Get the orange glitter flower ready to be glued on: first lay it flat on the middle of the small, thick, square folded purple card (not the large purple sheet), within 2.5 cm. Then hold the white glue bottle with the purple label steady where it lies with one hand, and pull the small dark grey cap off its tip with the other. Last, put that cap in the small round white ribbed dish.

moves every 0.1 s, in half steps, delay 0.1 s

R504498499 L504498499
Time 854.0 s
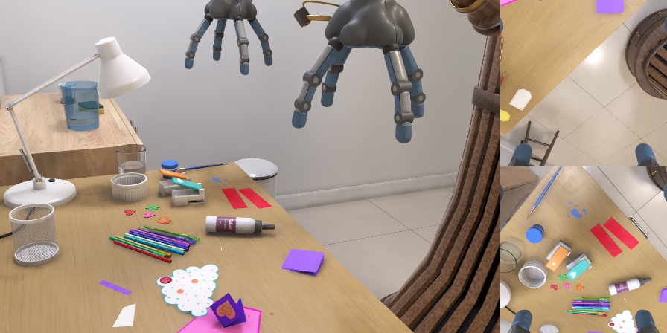C520 R488552595500600500537500407195t500390679i609500679m500609679r391500679e563486668 L547549455500600500463500593195t500610679i610500679m500390679r390500679e637513495

Ri503500499r497500499
Ri513500494r487500494
Ri523500489r477500489
Ri526500486r474500486
Ri522500486r478500486
Ri515500488r485500488
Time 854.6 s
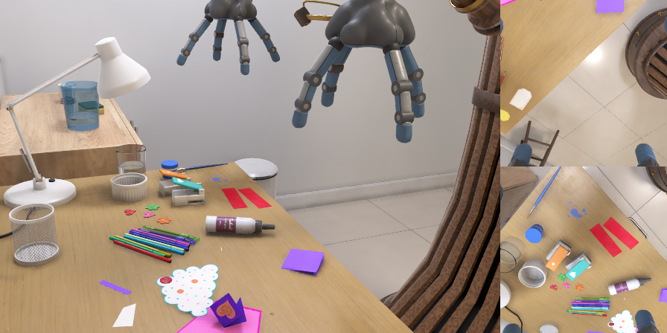C520 R489552595500600500537500407195t500390679i634500667m500609679r366500667e563486668 L547549455500600500463500593195t500610679i610500679m500390679r390500679e637513495

Ri509500492r491500492 L502500499
hold
Rt500501500 Lt500499500i499500500m500501500r501500500
R498498488t500506500m500494500 L504498492500504500500t500494500i494500500m500506500r506500500
R490498470t500511500m500489500 L503496484501512502500t500488500i488500500m500512500r512500500
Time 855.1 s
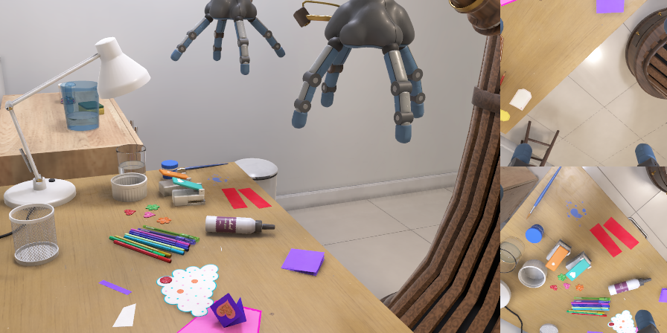C520 R488552595500600500537500407195t500391679i645500658m500609679r355500658e563486668 L547549455500600500463500593195t500609679i609500679m500391679r391500679e637513495

R480498448t500511500m500489500 L504496475501520502500t500489500i489500500m500511500r512500500
R472498429501502502500t500509500m500489500 L505496465500528500500t500491500i489500500m500511500r511500500
R470498417t500506500m500489500 L503494459500534500500t500494500i489500500m500511500r511500500
R466496412t500505500m500489500 L503494459500534500500t500495500i489500500m500511500r511500500
R466496412t500505500m500489500 L505492460500534500500t500495500i489500500m500511500r511500500
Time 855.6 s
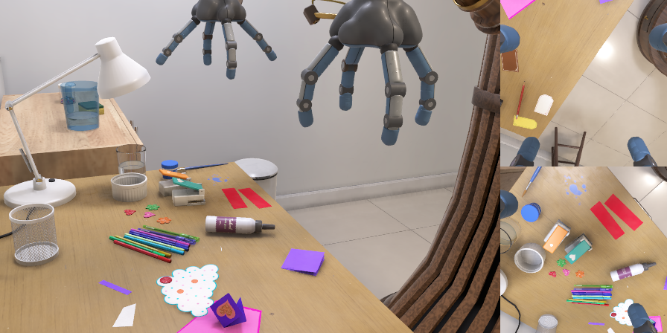C520 R480552574501600501536500407163t500407679i645500658m500590679r355500658e549482652 L547548445500600500491500600163t500593679i589500679m500411679r411500679e635512491

R466496414499502503500t500507500m500489500 L505492460500536500500t500493500i489500500m500511500r511500500
R466496414t500508500m500489500 L505492460500534500500t500492500i489500500m500511500r511500500
R466496412499502503500t500508500m500489500 L505492460500534500500t500491500i489500500m500511500r511500500
R466498412t500508500m500489500e456460409 L503492461500534500500t500491500i489500500m500511500r512500500
R464498413t500508500m500489500e459456406 L503494459500534500500t500491500i488500500m500512500r512500500
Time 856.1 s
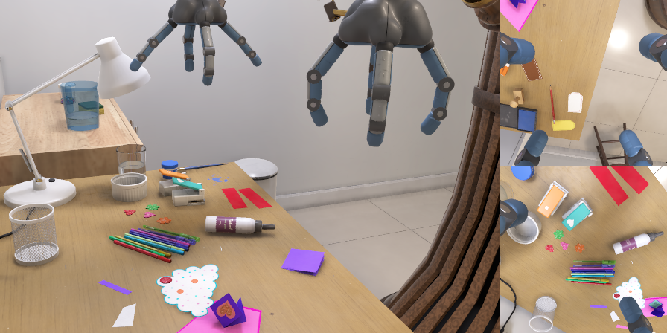C520 R471552552501600501535500406138t500417679i645500658m500575679r355500658e539477634 L548546435500600500522500598138t500582679i575500679m500425679r425500679e633510486

R465496417499502503500t500508500m500488500 L503494459501534502500t500491500i488500500m500512500r512500500
R468496420t500508500m500488500 L505492460499534503500t500491500i488500500m500512500r512500500
R473496433t500508500m500488500 L506492462498534501500t500490500i488500500m500512500r512500500
R480496454t500510500m500487500 L504492463500536500500t500489500i488500500m500512500r512500500
R490498476t500511500m500487500 L504490463500534500500t500488500i488500500m500512500r512500500
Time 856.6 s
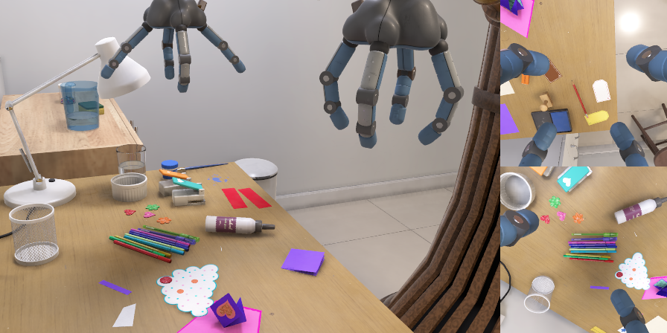C520 R462552530501600501534501406109t500429679i645500658m500558679r355500657e532466609 L548545423500600500554500584106t500568679i557500679m500443679r443500679e631508480

Rt500512500m500487496 L505492465500532500500t500488500i494500500m500506500r506500500
R501498504t500512499m500487490 L503492472498528501500t500487500i495500500m500505500r505500500
Rt500513500m500488488 L502494480498520501500t500495499
Rt500513499m500488488 L501496489500512500500t500489496i481500494m500519494r519500494
R503498503t500512495m500496494 Lt500497500i499500500m500501500r501500500
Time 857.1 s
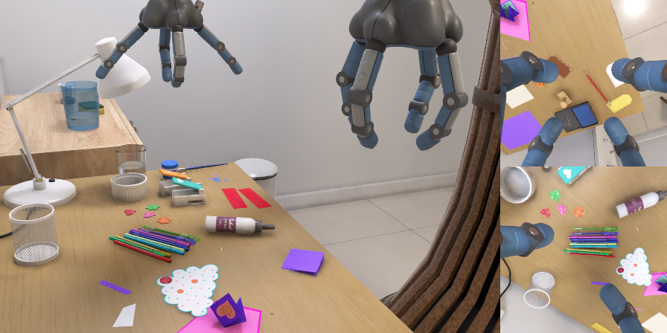C520 R460552528500600500534500406069t500448679i645500658m500538669r355500657e531464604 L548543415500600501574500568079t500552679i547500679m500453679r453500679e629505474

Rt500512489m500496496 Lt500492498i489500496m500511496r510500496
Rt500511486m500497498 Lt500481494i478500490m500523490r522500490
Rt500511489 Lt500500501i506500502m500494502r494500502
Rt500511496i498500502m500489494r502500502
Rt500497503i501500500m500499500r499500500 L503496503
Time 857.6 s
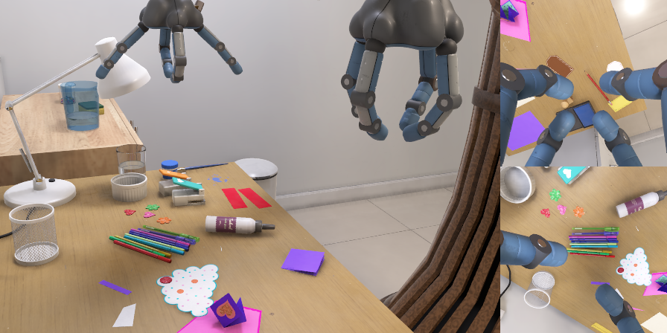C520 R460552528500600500534500406044t500467664i645500658m500531663r355500658e531464604 L548543414500600501574499567052t500539676i533500675m500468675r467500675e629505473

R504496505t500498499 L504496505r491500502
R504496507t500498498 Li503500500m500497500
Rt500503497i499500501m500498499r501500501
Rt500510495i496500503m500484490r504500503
Rt500501499i499500500m500501500r501500500
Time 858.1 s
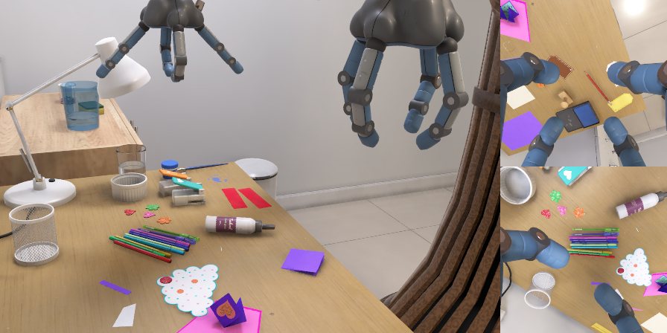C520 R461551529500600500534500406036t500470662i645500658m500526660r355500658e532464605 L549543415500600501574500567074t500547679i547500679m500453679r453500679e629505474

Ri501500499r499500499 L503496501
Rt500496502
Re494500489 Le493504492
hold
Re496502489 L501498502e492506494
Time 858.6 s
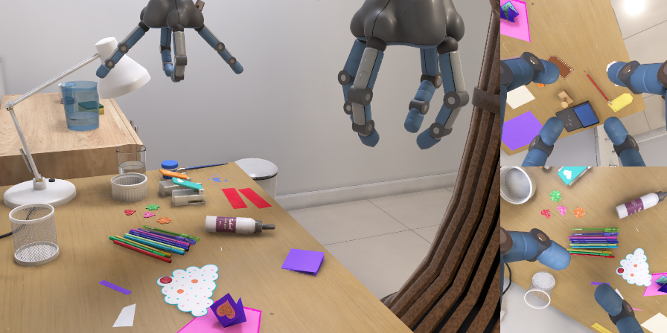C520 R461552529499600500534500406041t500469663i646500657m500530662r354500657e531465606 L549543415500600501574499567074t500547679i547500679m500453679r453500679e629505473

hold
hold
hold
hold
L503500501
R503506501e499500485 L503504501e494502496
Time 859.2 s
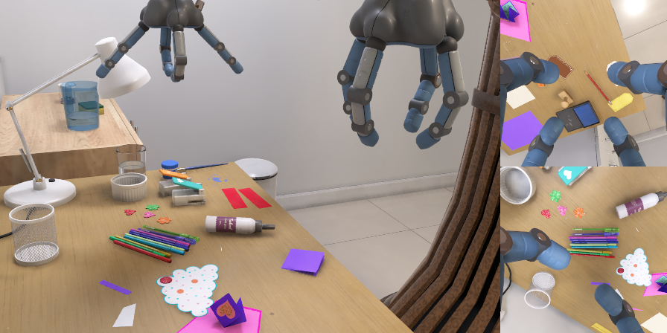C520 R461551529500600500534500406041t500469663i646500657m500530662r354500657e531466606 L549543415500600501574500567074t500547679i547500679m500453679r453500679e629506473

R503514501e499510485 L503514501e494512496
R503524503e499522485 L501524504e492522496
R503532503e500530487 L501532502e493530498
R503540503e499534485 L501540502e495536498
R503548501e500536483 L503546501e497538497
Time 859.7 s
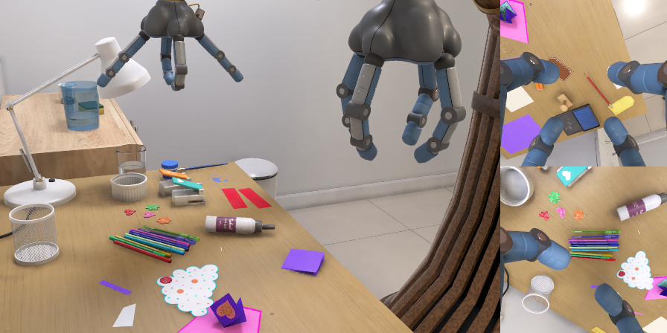C520 R461557529500600500534500406041t500469663i646500657m500530662r354500657e531471606 L549549415500600501574499567074t500547679i547500679m500453679r453500679e629512473

R503546501e500536483 L503544501e497538497
R503538503e499536485 L503538503e495536498
R503534503e500534487 L503536503e495536498
R503536503e499534485 L501538502e495536498
R503536503e497532486 L501536502e492536496
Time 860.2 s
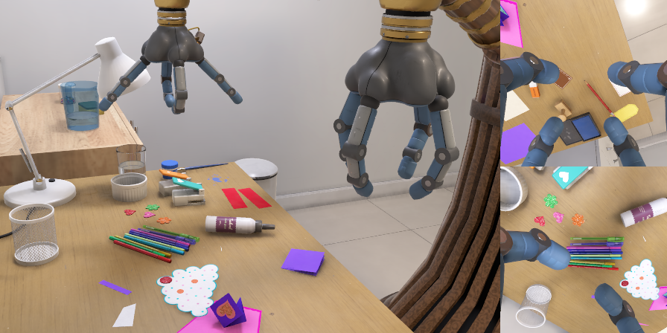C520 R461570529500600500534500406041t500469663i646500657m500530663r354500657e531483605 L549561415500600501574500567074t500547679i547500679m500453679r453500679e629523473

R503538501e497534486 L501536502e494536496
R501538502e499536485 L503538501e494536496
R503538503e500536487 L503538501e495536498
R503534503e498534488 L503534503e495536498
R503536503e498534488 L503536501e495536498
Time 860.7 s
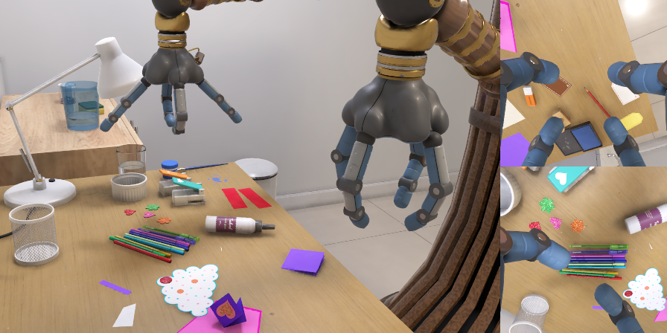C520 R461581529500600500534500406041t500469663i646500657m500530663r354500657e531494605 L549572415500600501574500567074t500547679i547500679m500453679r453500679e629534473

R503536501e497534486 L501536502e494536496
R503536501e499534485 L501536502e494536496
R503538501e499534485 L503538501e495536498
R503538503e500534487 L503538501e495536498
R503536503e500534487 L501536502e495536498
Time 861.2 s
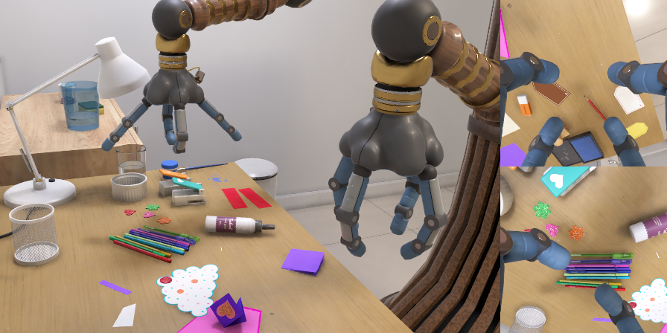C520 R461592529500600500534500406041t500469663i646500657m500530663r354500657e531505605 L549583415500600501574500567074t500547679i547500679m500453679r453500679e629545473

R503536503e500534487 L501536502e495536498
R503536501e499534485 L501536502e495536498
R503536501e499534485 L503536501e495536498
R503534501e498534488 L503534501e494536496
R503532503e499534490 L503534501e494536496
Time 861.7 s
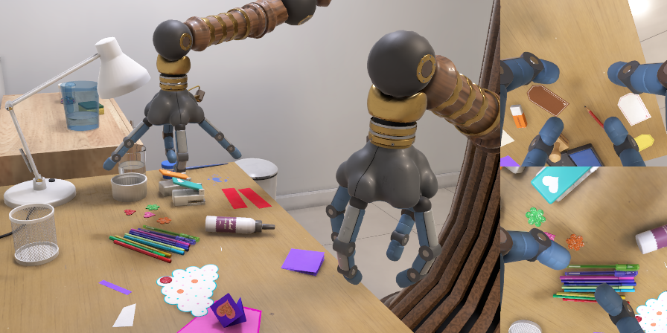C520 R461603529500600500534500406041t500469663i646500657m500530663r354500657e531516605 L549594415500600501574500567074t500547679i547500679m500453679r453500679e629556473

R501528504e497532491 L501528502e494534496
R501520502e497524491 L501518502e492528494
R503510501e498512488 L501510502e494514496
hold
hold
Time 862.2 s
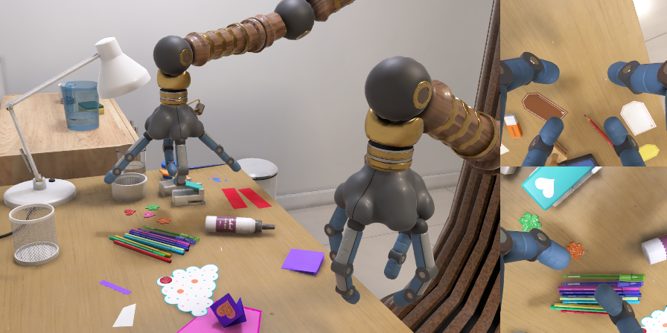C520 R461610529500600500534500406041t500469663i646500657m500530663r354500657e531524606 L548601415500600501574500567074t500547679i547500679m500453679r453500679e629565473

hold
hold
hold
R501510497498502507500 L503498501
R499524492494502513500
